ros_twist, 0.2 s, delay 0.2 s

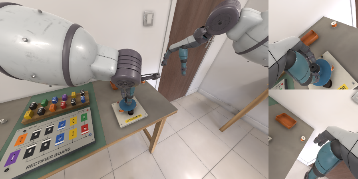R 627 -403 210, 0 0 -100, 98 18 0, 119, tips 21 -14 152, 30 130 154, 6 130 154. L 590 -114 96, 0 1 -100, -100 4 1, 35, tips 22 -30 153, 30 -86 154, 6 -85 155. Base. Head -20 39. Camera 255 -29 432, 73 -27 -63, -35 -94 0

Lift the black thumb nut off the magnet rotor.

right_twist: {linear: {x: 0.000, y: 0.000, z: 0.000}, angular: {x: 0.00, y: 0.00, z: 0.00}}
right_gripper: {position: 0.119}
right_thumb: {thumb_x: 0.000, thumb_y: 0.000, thumb_z: 0.000}
right_index: {index_x: 0.000, index_y: 0.000, index_z: 0.000}
right_middle: {middle_x: 0.000, middle_y: 0.000, middle_z: 0.000}
left_twist: {linear: {x: -0.002, y: 0.000, z: 0.001}, angular: {x: 0.01, y: 0.01, z: -1.49}}
left_gripper: {position: 0.035}
left_thumb: {thumb_x: 0.000, thumb_y: 0.000, thumb_z: 0.000}
left_index: {index_x: 0.000, index_y: 0.000, index_z: 0.000}
left_middle: {middle_x: 0.000, middle_y: 0.000, middle_z: 0.000}
cmd_vel: {linear: {x: 0.000, y: 0.000}, angular: {z: 0.00}}
head: {pan: 0.00, tilt: 0.00}
